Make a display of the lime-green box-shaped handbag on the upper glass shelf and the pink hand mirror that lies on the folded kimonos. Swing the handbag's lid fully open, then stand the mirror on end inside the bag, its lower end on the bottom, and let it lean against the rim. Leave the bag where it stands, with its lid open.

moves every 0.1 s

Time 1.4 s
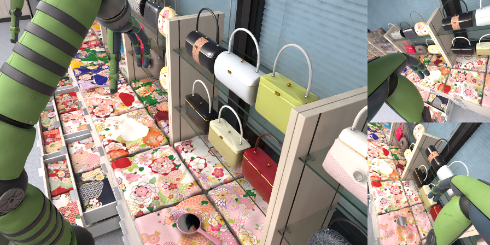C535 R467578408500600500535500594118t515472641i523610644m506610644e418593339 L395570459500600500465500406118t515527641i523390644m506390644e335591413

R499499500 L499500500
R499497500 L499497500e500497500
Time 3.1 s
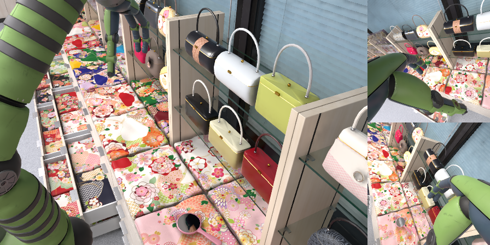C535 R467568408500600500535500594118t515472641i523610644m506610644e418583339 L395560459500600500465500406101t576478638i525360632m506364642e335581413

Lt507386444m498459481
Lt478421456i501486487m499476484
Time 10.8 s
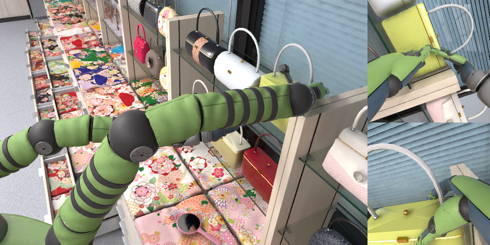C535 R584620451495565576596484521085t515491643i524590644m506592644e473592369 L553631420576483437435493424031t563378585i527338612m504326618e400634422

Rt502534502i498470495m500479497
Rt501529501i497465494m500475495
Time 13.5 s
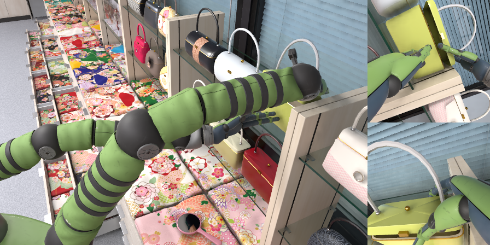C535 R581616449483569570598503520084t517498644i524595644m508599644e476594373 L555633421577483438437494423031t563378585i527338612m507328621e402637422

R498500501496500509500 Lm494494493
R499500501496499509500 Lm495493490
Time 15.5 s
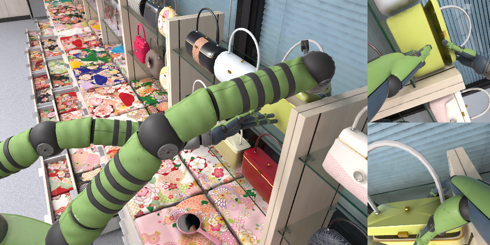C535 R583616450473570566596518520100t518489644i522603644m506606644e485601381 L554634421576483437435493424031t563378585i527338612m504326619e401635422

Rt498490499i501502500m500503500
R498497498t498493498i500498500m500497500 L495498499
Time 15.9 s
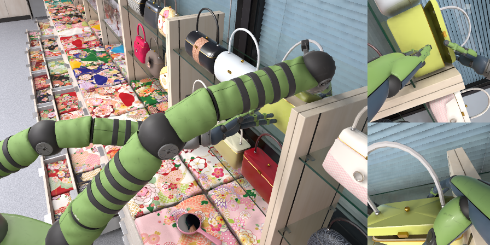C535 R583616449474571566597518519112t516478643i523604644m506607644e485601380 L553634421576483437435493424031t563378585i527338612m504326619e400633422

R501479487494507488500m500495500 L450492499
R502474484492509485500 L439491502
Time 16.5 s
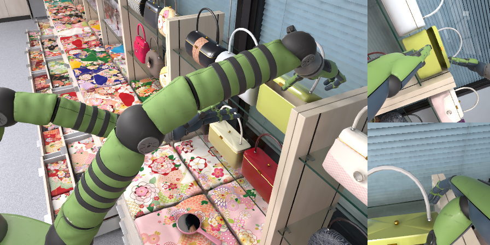C535 R587604441505582557600492503108t516479643i523603644m506602644e473593376 L522631424578483440438493422031t563378585i527338612m504326619e378604418

R493484489492509480500 L434495523500495500500
R490488491493509480500 L436495526500494500500e458471496
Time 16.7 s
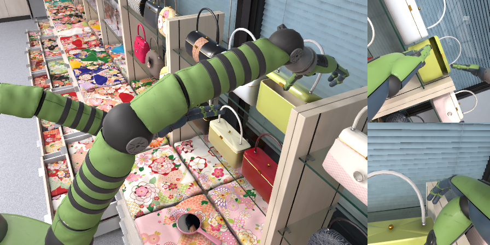C535 R587602439518583552598480498108t516479643i523603644m506602644e468589372 L511630428580483442441493420031t563378585i527338612m504326619e370597418

R488491494493508480500 L441496527500494500500e464477487
R486494496494506481500 L445496527500494500500e469481481
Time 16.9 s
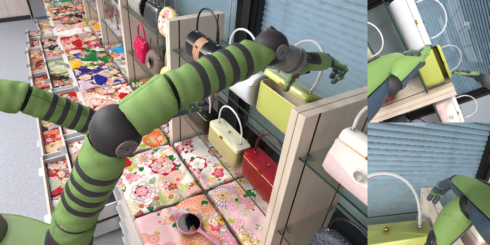C535 R586600438531583547595469494108t516479643i523603644m506602644e463587366 L500630434582483446444493417031t563378585i527338612m504326619e363592416

R486496497494505481500 L447497526500494500500e471484484
R485498499495505482500e483495478 L448497526500494500500e470484492
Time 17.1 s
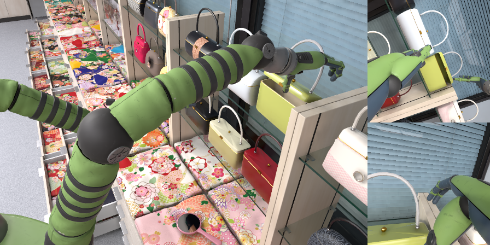C535 R584599437541580543590458492108t516479643i523603644m506602644e460586361 L491629438584483449447493415031t563378585i527338612m504326619e357589413

R485499501495505481500e484495484 L448497525500494500500e467485500
R485500502496505481500e484495489 L448496525500495500500e465485505
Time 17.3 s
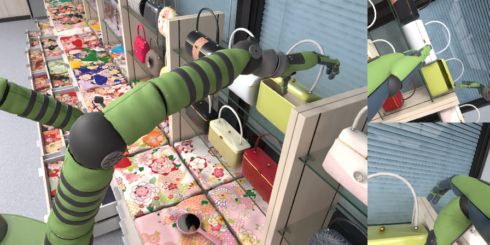C535 R583599436551576540585448491108t516479643i523603644m506602644e457585358 L482629443586483452451493413031t563378585i527338612m504326619e351586412

R485501504496504480500e485496492 L448497525500495500500
R487502505497503481500 L448497525501494500500
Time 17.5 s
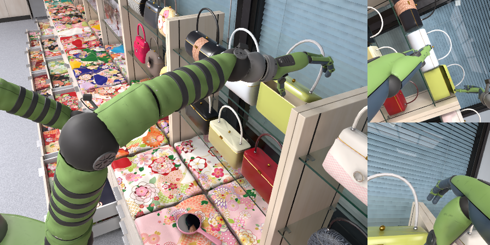C535 R581599437561571536578438490108t516479643i523603644m506602644e454585356 L473628448588483455454493412031t563378585i527338612m504326619e345584413

R488503507498503481500 L447497525501494500500
R490505509499502480500 L445497526500494500500
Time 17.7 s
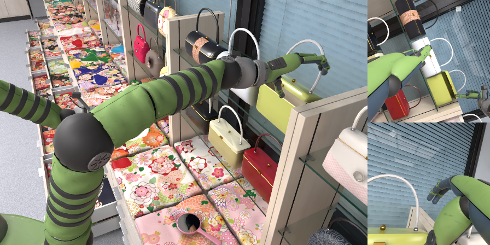C535 R580600438569564534570430490108t516479643i523603644m506602644e453584355 L464628452590484459457493410031t563378585i527338612m504326619e338582415

R491506512500501479500 L442497528500494499500
R494506515500500479500 L441497529500493500500
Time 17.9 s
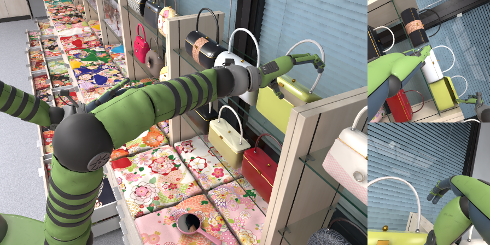C535 R579601440577555533561421489108t516479643i523603644m506602644e453584355 L455628457591483462461493408031t563378585i527338612m504326619e329580418

R500506517500499480500 L442496529500493500500
R507505517500499484500 L449497524500494500500
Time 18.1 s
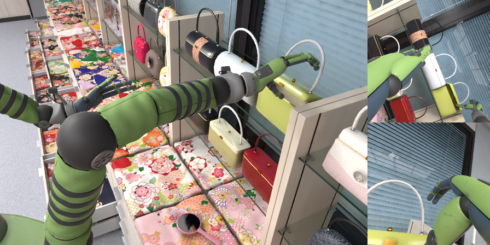C535 R579601443583545533551414489108t516479643i523603644m506602644e455585357 L444627463593483467465493406031t563378585i527338612m504326619e320579420

R514503515500500490500 L461498518500496500500
R515497511500500495500 L474499512
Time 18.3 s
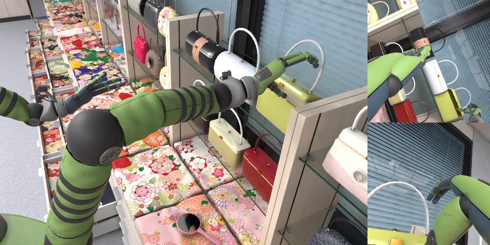C535 R581602446586539534544411490108t516479643i523603644m506602644e458585361 L437627467594483470468493405031t563378585i527338612m504326619e312579422

R512487506 L486498506500499500500
R508479503
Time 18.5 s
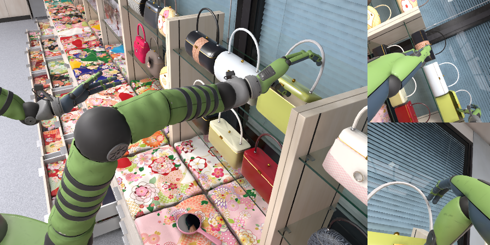C535 R584601448587537533543410490109t516479643i523603644m506602644e460586363 L434627469594484470469493405031t563378585i527338612m504326619e309579423

R507474502
R510474503t499501500 L498499499
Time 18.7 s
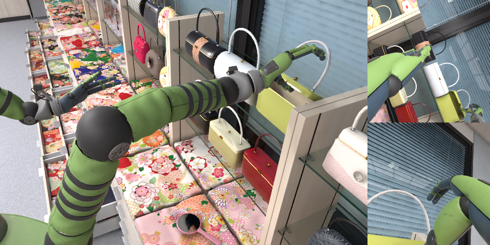C535 R586597448587537533543410490109t516479643i523603644m506602644e460586364 L434627469594484471469493405031t563378585i527338612m504326619e309579424

R513476505
R516479506
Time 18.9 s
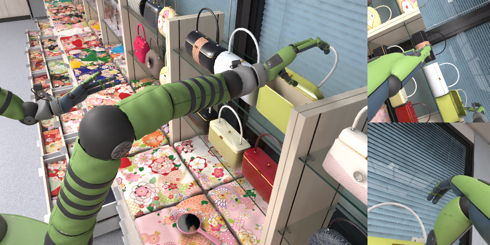C535 R588593449587537533543410490108t515479643i523603644m506602644e461586365 L433627469594484471469493405031t563378585i527338612m504326619e309579424

R519482507
R522486508
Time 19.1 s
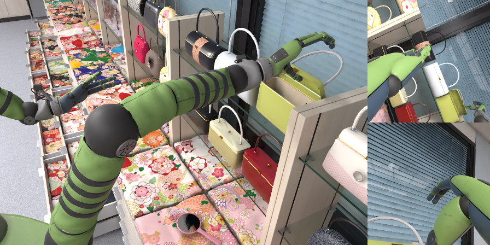C535 R592589451586538533543410490108t515479643i523603644m506602644e463587367 L434627469594484471469493405031t563378585i527338612m504326619e309579424

R523489508
R521493508
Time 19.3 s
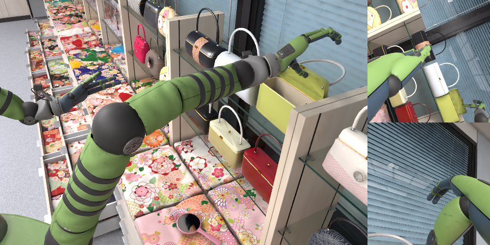C535 R596588452586538533543410490108t515479643i523603644m506602644e466589371 L434627469594484471469493405031t563378585i527338612m504326619e309579424

R517496506
R511498505
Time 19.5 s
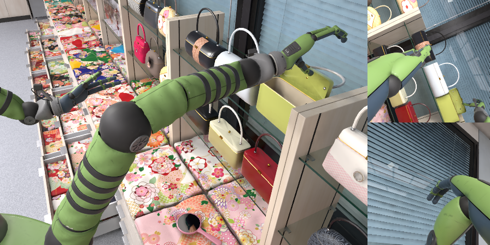C535 R600587454586538533543410490108t515479643i523603644m506602644e469590374 L434627469594484470469493405031t563378585i527338612m504326619e309579424

R505498502
hold
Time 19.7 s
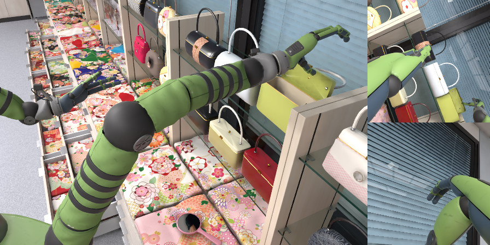C535 R601587454586537533543410490108t515479643i523603644m506602644e470591375 L434627469594484470469493405031t563378585i527338612m504326619e309579424

Rt501500501
R498498499
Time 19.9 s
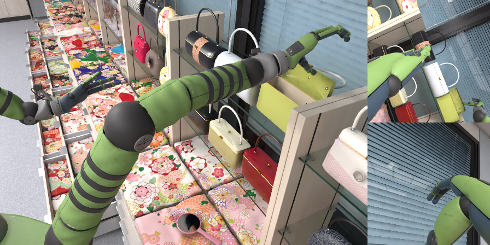C535 R602587454587537533543410490108t515479643i523603644m506602644e470591375 L434627469594484470469493405031t563378585i527338612m504326619e309579424

hold
Rt501501500
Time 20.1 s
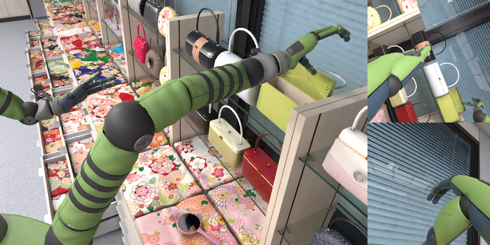C535 R602587454587537533543410490108t515479643i523603644m506602644e470591375 L434627469594484470469493405031t563378585i527338612m504326619e309579424

hold
Rt500501499 L499499500
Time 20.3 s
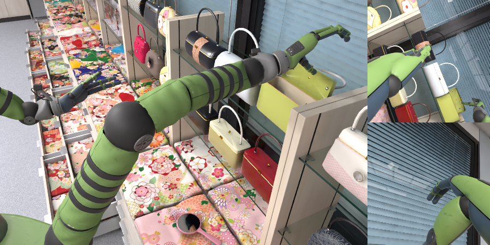C535 R602587454587537534543410490108t516480643i523603644m506602644e470591375 L434627469594484470469493405031t563378585i527338612m504326619e309579424

hold
hold
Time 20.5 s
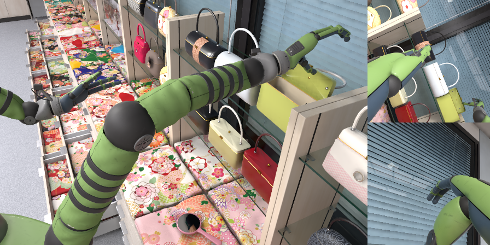C535 R602587454587537534543410490107t515480643i523603644m506602644e470591375 L434627469594484470469493405031t563378585i527338612m504326619e309579424

hold
R483498496500501504500
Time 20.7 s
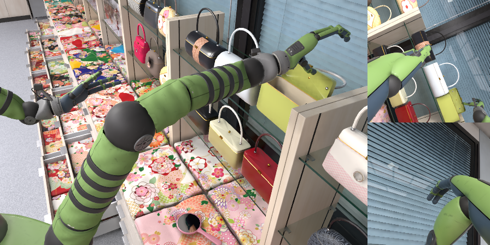C535 R601587454586537533543410490107t515480642i523603644m506602644e470591375 L434627469594484470469493405031t563378585i527338612m504326619e309579424

R467498492500503509500
R449498487500504513500t500499500
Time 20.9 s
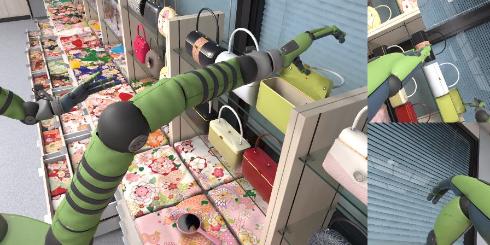C535 R595587453585542532548413488107t515480642i523603644m506602644e467589372 L434627469594484470469493405031t563378585i527338612m504326619e309579424

R440499484500505516500t500497501i500502500m500502500
R435500483499505518500t500494499i500507500m500508500
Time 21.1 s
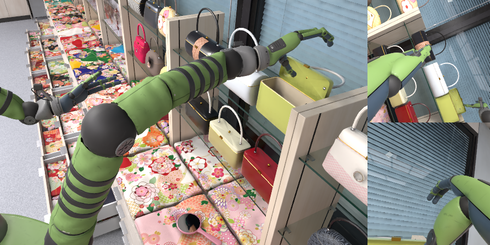C535 R584588450581550530555418487111t515478643i523604644m506603644e462586366 L434627469594483470469493405031t563378585i527338612m504326619e309579424

R433501484499505520500t500494498
R433501484499505520500
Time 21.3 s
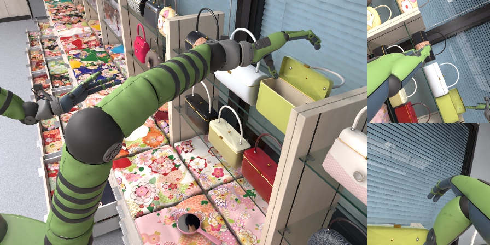C535 R573589447576559527564425485118t515474641i523609644m506609644e456585360 L434627469594483470469493405031t563378585i527338612m504326619e309579424

R433501484499506520500t500497499
R434501483499506520500i500501500
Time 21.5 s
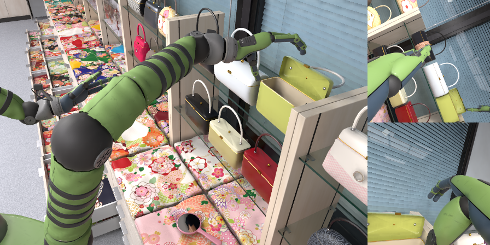C535 R561589444569568524572433483118t515472641i523610644m506610644e452584355 L434627469594483470469493405031t563378585i527338612m504326619e309579424

R434503484499506520500
R435508486500507520500
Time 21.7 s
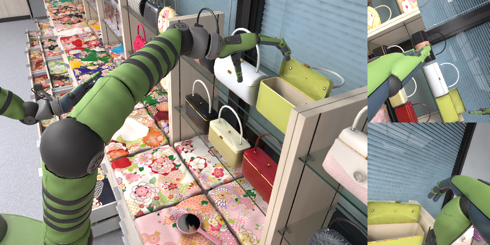C535 R549591441562576522579442481118t515472641i523610644m506610644e450584351 L434627469594483470469493405031t563378585i527338612m504326619e309579424

R437515488500509520500
R441524490502512520500
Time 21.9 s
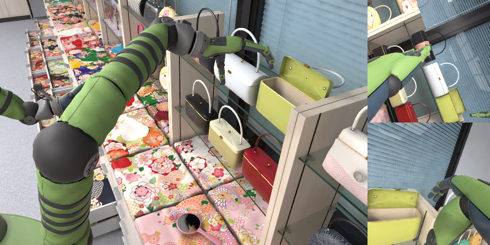C535 R538594439553582519584451476118t515472641i523611644m506610644e448584348 L434627469594483470469493405031t563378585i527338612m504326619e309579424

R447534494502514519500
R455545498503516517500
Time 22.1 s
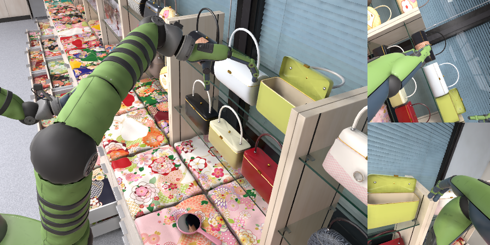C535 R528601438545588517587461468118t515472641i523611644m506610644e447584348 L434627469594483470469493405031t563378585i527338612m504326619e309579424

R464553503504518516500
R473559507505519513500
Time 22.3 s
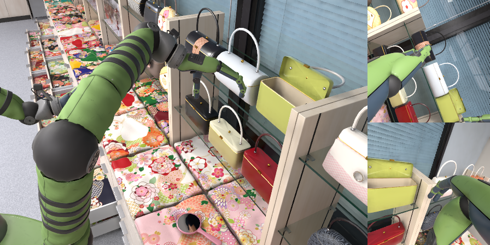C535 R521611438539591515586471458118t515472641i523611644m506610644e448584349 L434627469594483470469493405031t563378585i527338612m504326619e309579424

R482563510505520511500
R488565511505520509500
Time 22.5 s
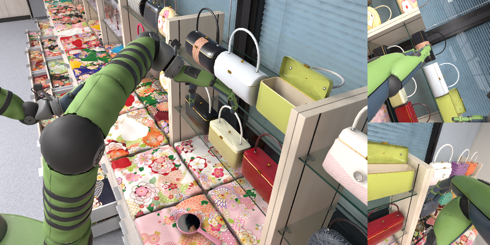C535 R518622440535593513582477447118t515472641i523611644m506610644e449584353 L434627469594483470469493405031t563378585i527338612m504326619e309579424

R492566512505520508500
R494566513505520507500
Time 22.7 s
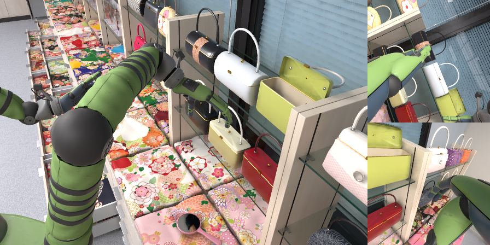C535 R517634442532594512575483437118t515472641i523611644m506610644e452584358 L434627469594484470469493405031t563378585i527338612m504326619e309579424

R495566513504519507500
R495566513504519507500
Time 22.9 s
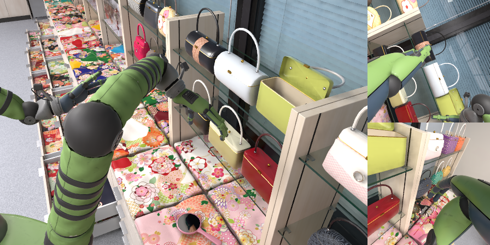C535 R516646445529595511568487428118t515472641i523611644m506610644e455584364 L434627469594484471469493405031t563378585i527338612m504326619e309579424

R495566513504519507500
R494566513504520506500
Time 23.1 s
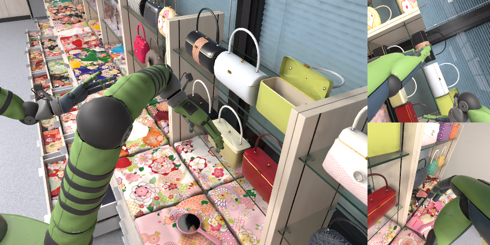C535 R515658447526596510559492420118t515472641i523611644m506610644e459585371 L434627469594484471469493405031t563378585i527338612m504326619e309579424

R494565513503520506500
R494565513503519506500
